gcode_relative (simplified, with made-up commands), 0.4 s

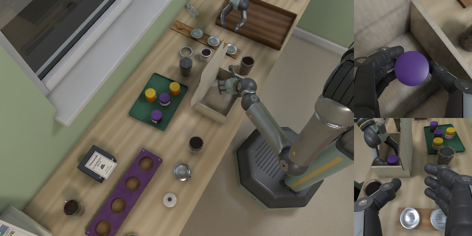R 617 -52 215, -25 83 -50, 96 28 -1, 37, tips 0 -29 145, 23 26 146, 0 26 146, -23 26 146. L 468 116 57, 51 -28 -81, -48 -88 0, 45, tips 0 31 145, 23 -23 145, 0 -32 146, -23 -30 146. Base. Camera 144 828 1288, 28 -30 -91, -74 -68 0

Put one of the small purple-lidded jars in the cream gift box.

T1 G91 G1 X0.0 Y0.0 Z0.0 A0.0 B0.0 C0.0 S37.6
T2 G91 G1 X0.2 Y-0.4 Z-14.5 A0.2 B-0.1 C0.0 S30.6
